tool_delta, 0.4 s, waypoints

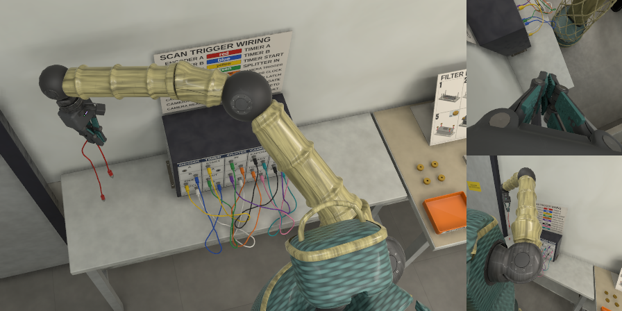R -352 1265 766, 23 97 -10, -42 0 -91, 2. Base. Camera 1729, 3 87 49, 100 -3 0

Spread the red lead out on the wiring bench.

R500500500500500500498 B500500500
